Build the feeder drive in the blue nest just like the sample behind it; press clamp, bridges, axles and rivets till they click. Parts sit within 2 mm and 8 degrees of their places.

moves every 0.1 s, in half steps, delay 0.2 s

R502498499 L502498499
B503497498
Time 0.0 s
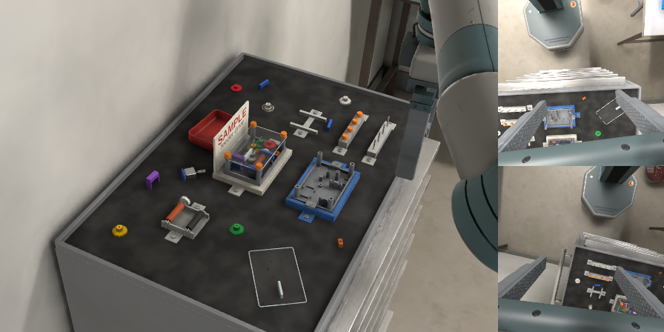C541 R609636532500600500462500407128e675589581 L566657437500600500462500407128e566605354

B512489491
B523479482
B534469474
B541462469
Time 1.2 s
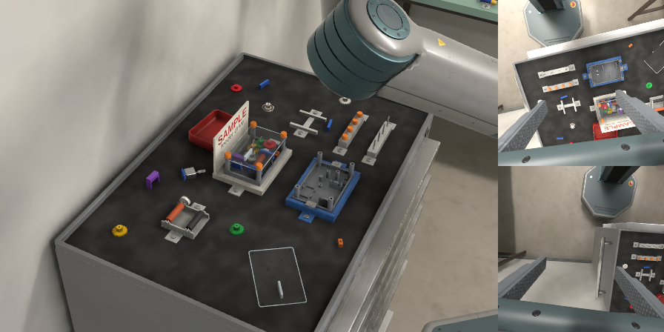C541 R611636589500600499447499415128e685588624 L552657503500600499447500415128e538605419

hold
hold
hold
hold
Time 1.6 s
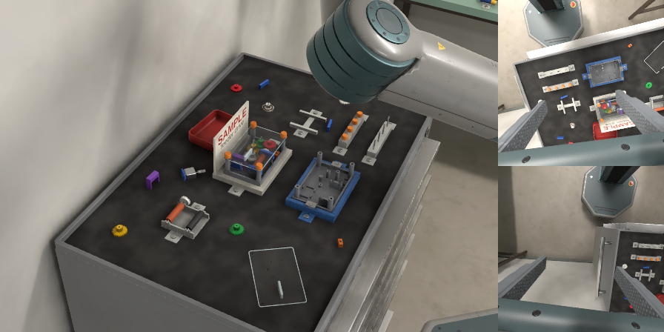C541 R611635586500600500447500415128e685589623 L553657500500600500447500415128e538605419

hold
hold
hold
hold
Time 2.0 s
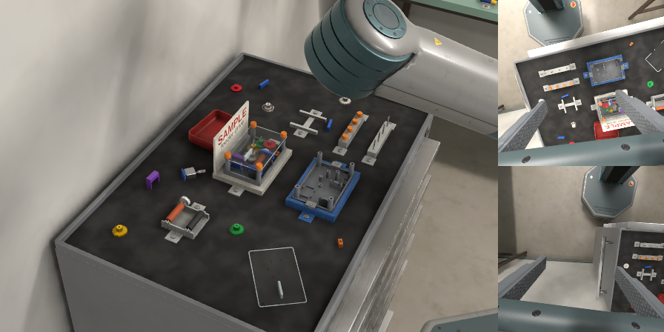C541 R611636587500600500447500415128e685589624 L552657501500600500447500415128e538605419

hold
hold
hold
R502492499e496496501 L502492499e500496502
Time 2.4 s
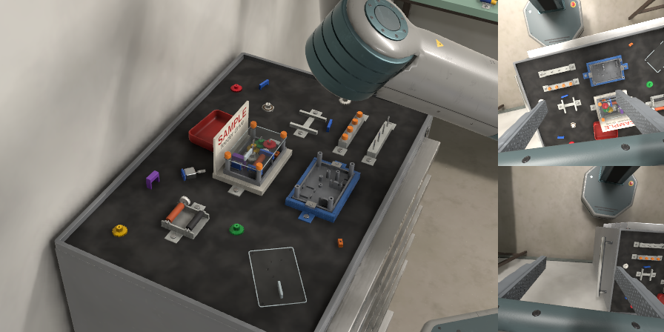C541 R611636587500600500447500415128e685589624 L552657501500600500447500415128e538605419

R503478497e496482501 L503478497e500482502
R502458499e496464499 L502460499e500464502
R502442499e497448497 L502442499e499450504
R502432499e497442497 L502432499e499444504
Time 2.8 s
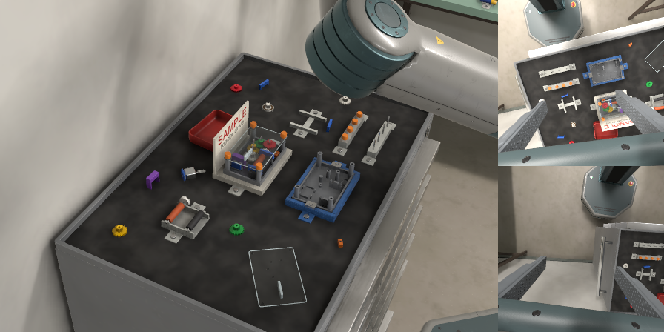C541 R611633587500600500447500415128e685586624 L552655501500600500447500415128e538603419

R502434499e494442499 L502434499e499444504
R502440499e494444499 L502438499e499444504
R500444498e496446501 L502444499e499446504
R500452498e495450503 L502452499e498450501
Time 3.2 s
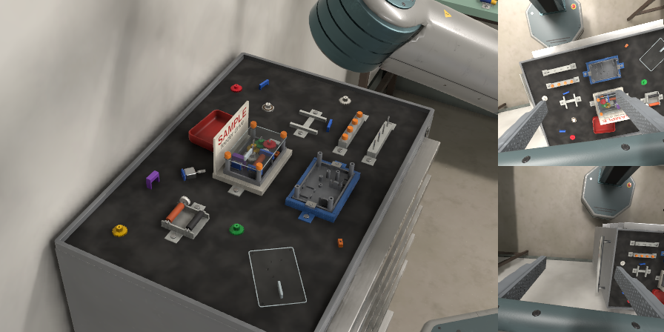C541 R611623587500600500447500415128e685577623 L552644501500600500447500415128e538593419

R502466499e495462505 L502466499e496462501
hold
hold
hold
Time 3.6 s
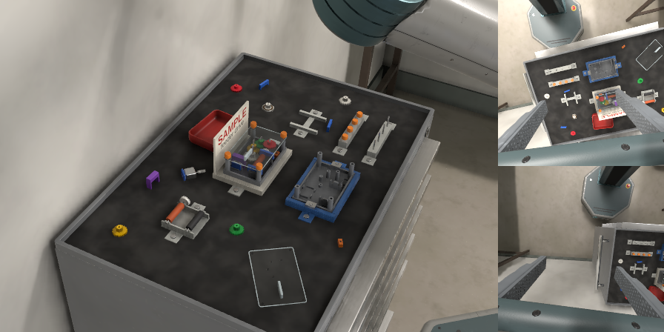C541 R611617587500600500447500415128e685570624 L552638501500600500447500415128e538586419

hold
hold
R503496497
L501492494
L500478482500494500500
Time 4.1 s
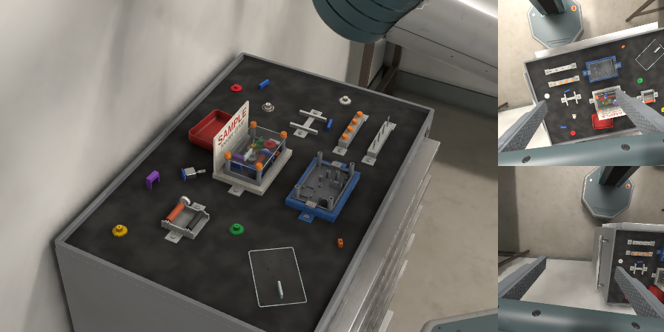C541 R611617587500600500447500415128e685570624 L552638501500600500447500415128e538586419

L496466458500488500460
L490470415500474500460
L485482375500462500460e523518382
L481492343500452500460e534530354
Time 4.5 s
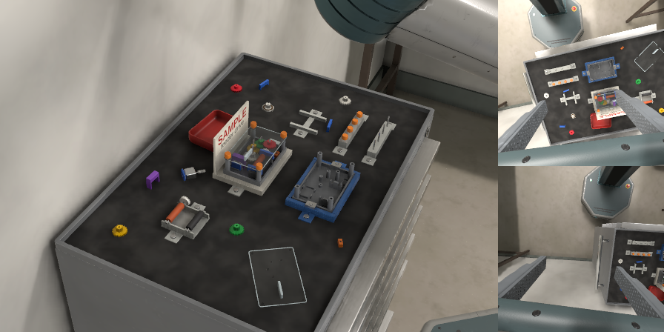C541 R611617587500600500447500415128e685570624 L552635498500600500450500413101e539586414

L478498328500448500460e542544344
L477500324500446500475e548556345
L478510330498448500500e553566352
L480534345498452500500
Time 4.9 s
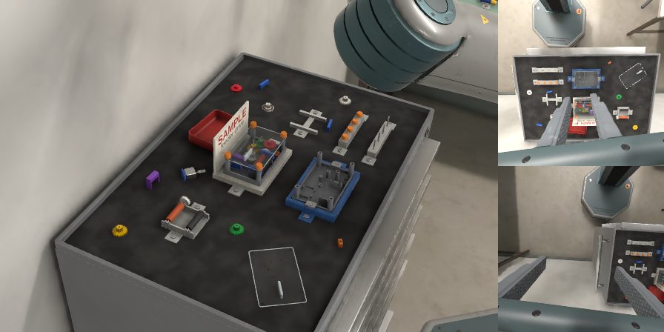C541 R611616587500600500447500415128e685570624 L548634474500600501474501404024e546592389

L485562369498458500500
L490592407498470500500
L493610443498482501500
L498620473
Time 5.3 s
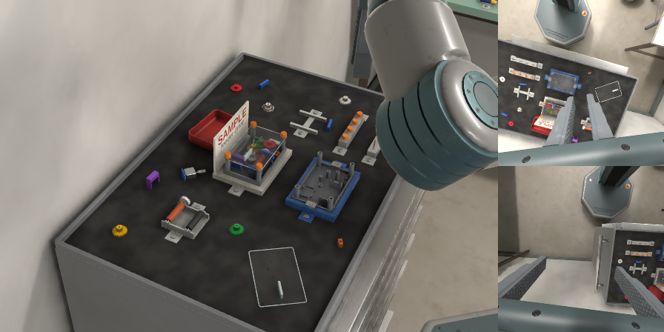C541 R611616587500600500447500415128e685570624 L545640450500600501500501400023e554605369

L500622490
L502622499
L504622501500500500500e506542485
L504622499e508536485
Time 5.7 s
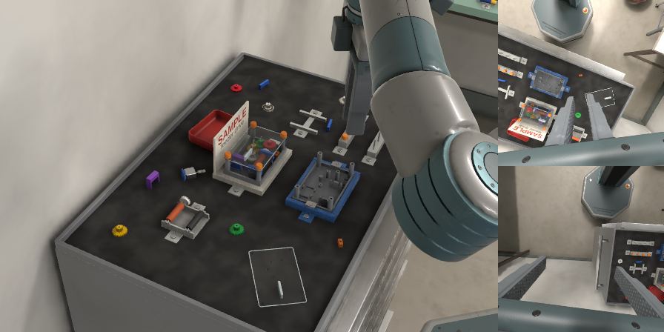C541 R611616587500600500447500415128e685570624 L544659445500600500505500400023e556615363

L504622499
L504622499
L504622501
L502622500
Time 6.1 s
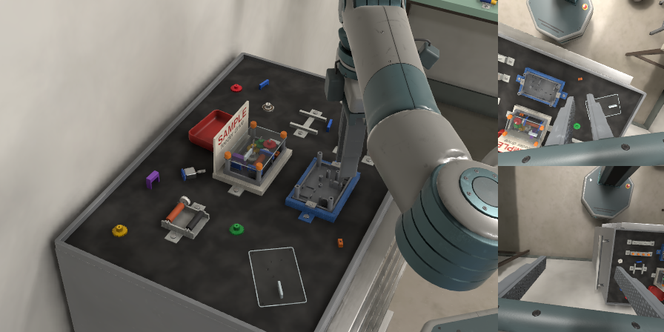C541 R611616587500600500447500415128e685570624 L544679444500600500505500400023e557621361

L502618500
L502606500
L504590499
L504568501
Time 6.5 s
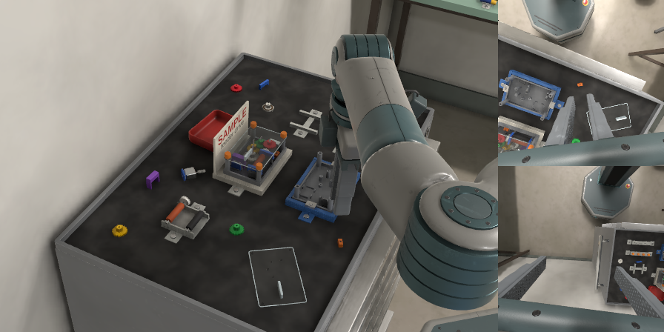C541 R611616587500600500447500415128e685570624 L544699445500600500505500400023e557627361

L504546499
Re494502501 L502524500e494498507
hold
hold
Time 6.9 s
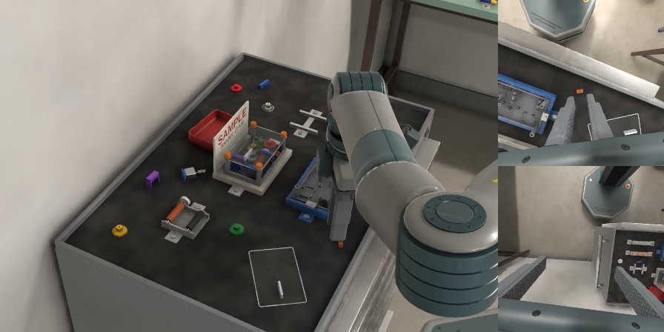C541 R611616587500600500447500415128e685570624 L544710445500600500505500400023e556629361

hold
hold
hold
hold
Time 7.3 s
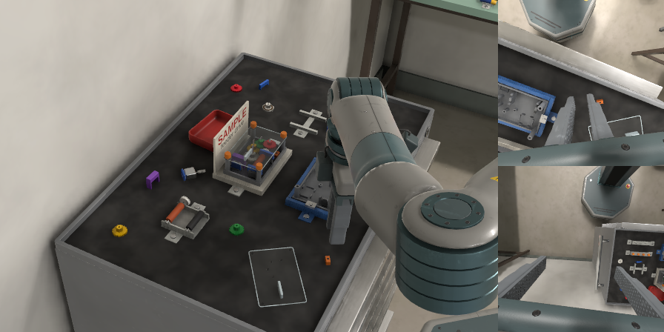C541 R611616587500600500447500415128e684570624 L544711445500600500505500400023e556628362

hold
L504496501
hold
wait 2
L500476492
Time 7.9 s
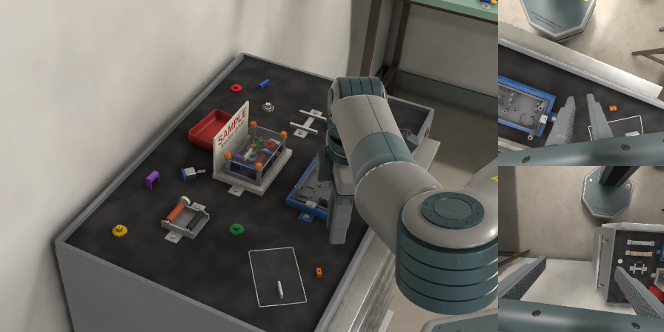C541 R611616587500600500447500415128e684570624 L544711445500600500505500400023e556628362

L491456479
L468454445500498500500
L449472415
L446500409
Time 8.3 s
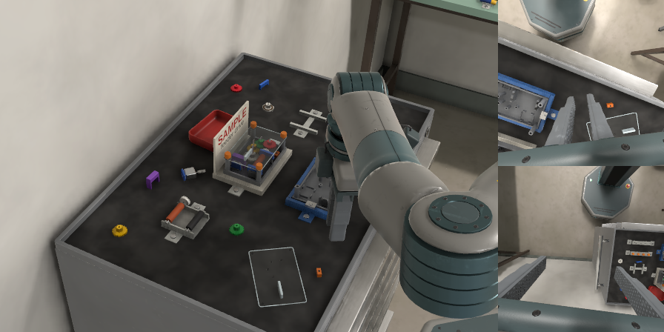C541 R611617587500600500447500415128e684570624 L543706442500600500505500400023e559628359

L455520423
L475532453
L487534478
L497524495
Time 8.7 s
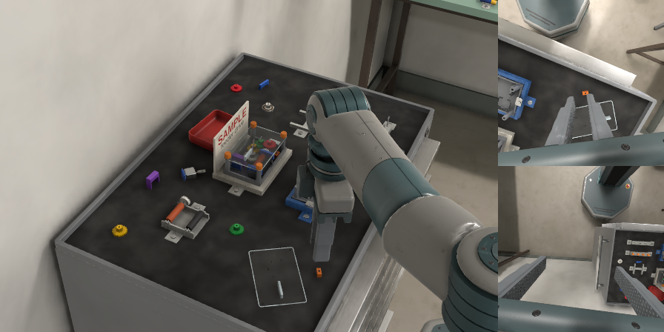C541 R611616586500600500447500415128e685570624 L535708429500600501506501400023e568631351

L502512500
hold
hold
hold
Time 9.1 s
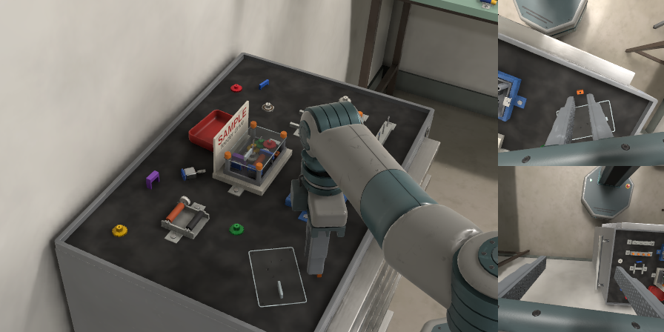C541 R611617587500600500447500415128e684570624 L534711428500600500506500400023e568632351

hold
L500508502
L500520502
L500528502
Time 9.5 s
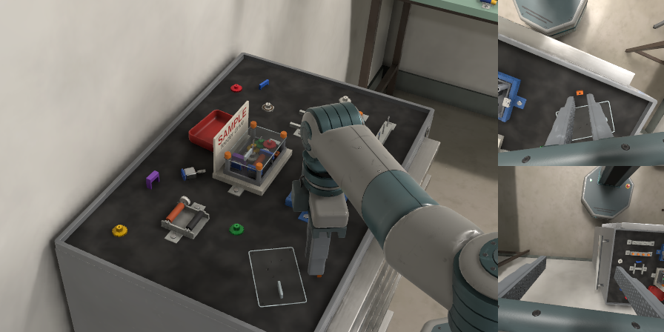C541 R611616587500600500447500415128e684570624 L534711428500600500506500400023e568632351

L502526500
L502518500
L502512500
hold
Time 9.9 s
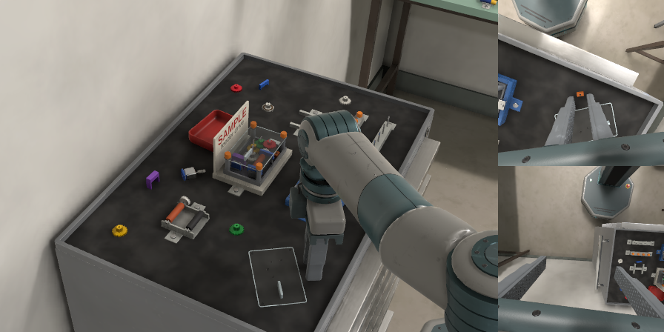C541 R610616587500600500447500415128e684570624 L534716428500600500506500400023e567632351

hold
hold
L502498499500500500496
hold
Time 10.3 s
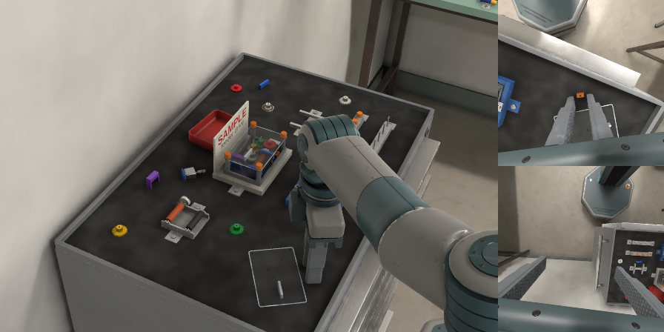C541 R611616587500600500447500415128e684570624 L534717428500600500506500400023e567632352

L504498499500500500496
hold
L504496501500500500496
L502496500
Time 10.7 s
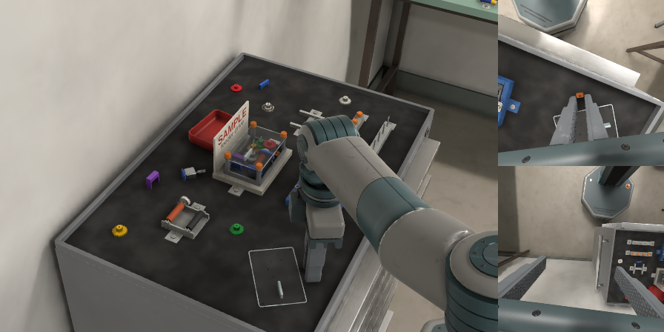C541 R611616587500600500447500415128e684570624 L534717428500600500506500400015e567632351

L502496500500500500497
L502498500
L502498500500500502497
L502498500500500502497
L502498500500500500497
L502498500500500500497
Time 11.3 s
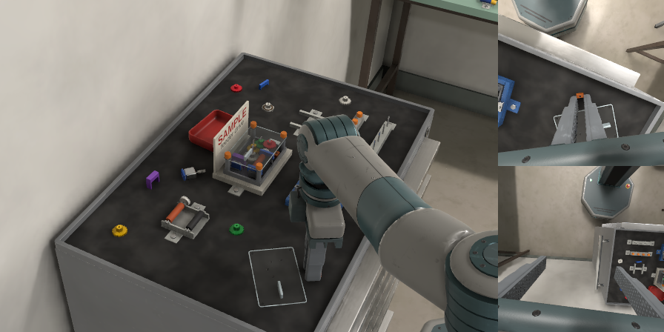C541 R611616587500600500447500415128e684570624 L534717428500600500506500400012e567632351

L502498500500500500497
L504498501500500500497
L504498501500500500497
L504498501500500500497
L502494500500500500497
L502474500500500500497
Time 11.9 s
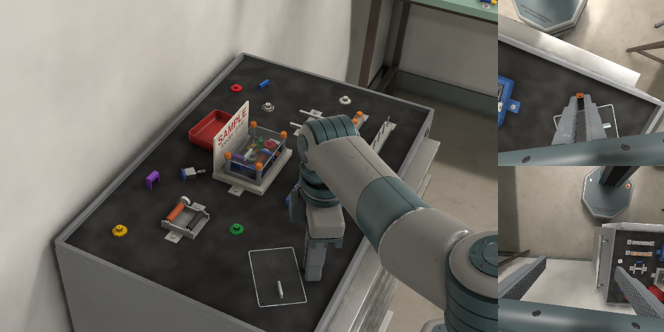C541 R611616587500600500447500415128e684570624 L534717428500600500506500400012e567632352

L504446501500500500497
L507412512500502500497
L512392528500508500497
L524402570500520500497
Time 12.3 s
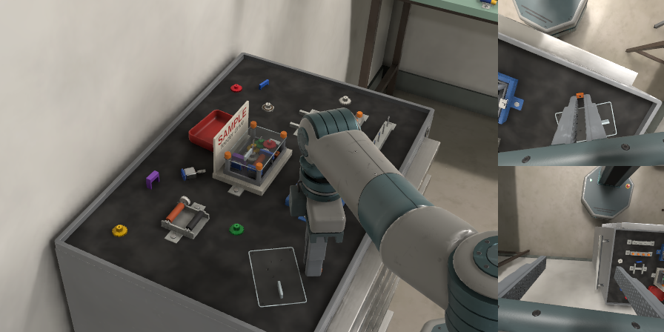C541 R610616587500600500447500415128e684570624 L534710429500600500506500400012e568632351

Re498500500 L536428607500530500497e419454577
L546460641498540500500e392446612
L550482656498544500500e385440633
L553492663500546500500e389444652
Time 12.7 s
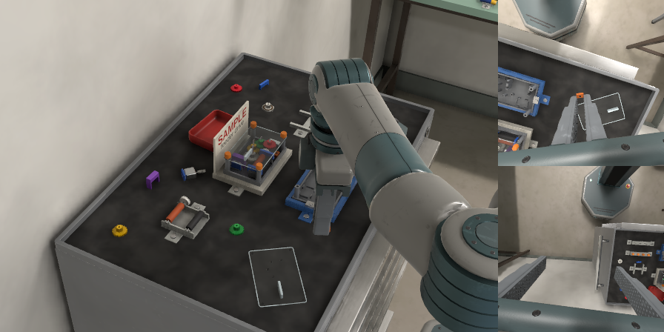C541 R611616587500600500447500415128e685570624 L538697442500600500492500400012e557626360

L557498662502546500500
L555502655502544499500
L551510644502540499500
L537528608502530499497
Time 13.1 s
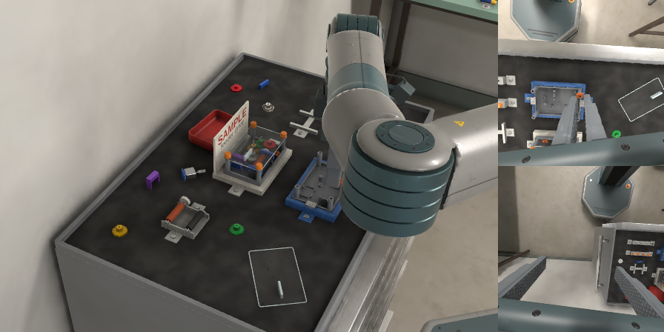C541 R611617587500600500447500415128e685570624 L546697468499600499468499405012e540618385

L524544570502518499500
L513550532
L506544510502504500500
L504528501502502500497e495512511
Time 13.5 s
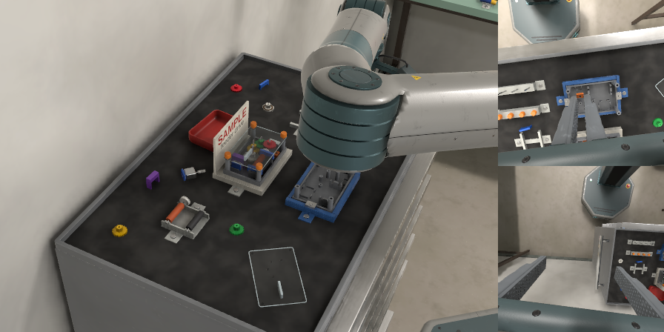C541 R611617587500600500447500415128e685570624 L550703483500600499455499411012e533619401

hold
L502502500502500500497
L502500500500500500497
L502498499500500500497
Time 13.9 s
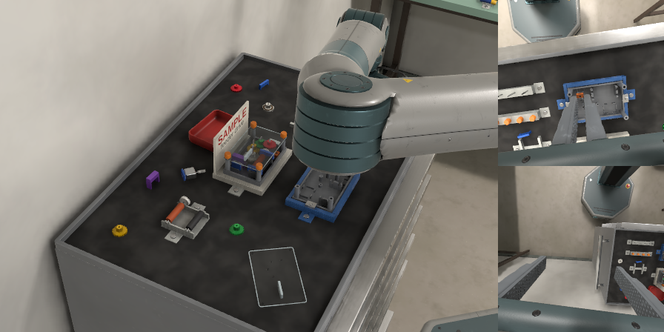C541 R611616587500600500447500415128e685570624 L551706483500600500454500411012e532620402

L502498499500500500497
L502498499500500500497
L500498498500500500497
L500500498500500500497
L500500498500500500497
L502500499500500502497
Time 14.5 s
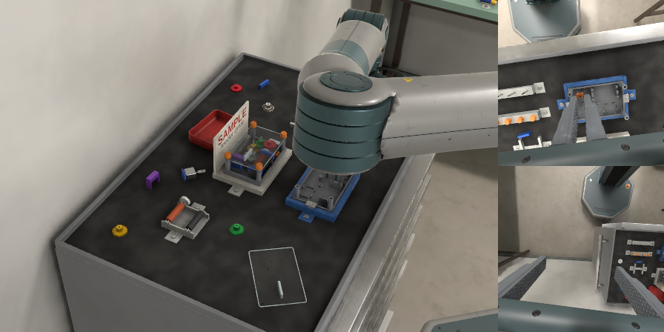C541 R611616587500600500447500415128e685570624 L550706483500600500454500411012e532620402

L502498499500500502497
hold
hold
hold
L502504499500500500497
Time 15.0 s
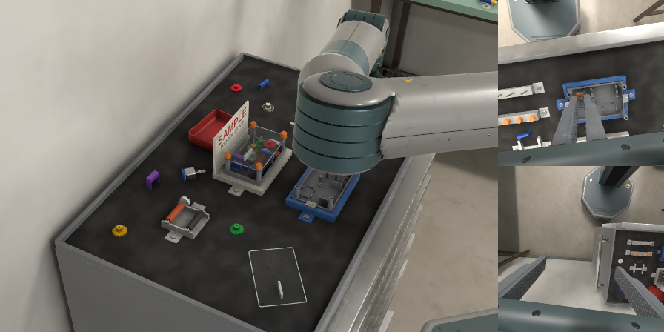C541 R611616587500600500447500415128e685570624 L550706483500600500454500411012e532620402

L502520499500500500497
L502538499
L500546498
L502542499500500500497
L502526500
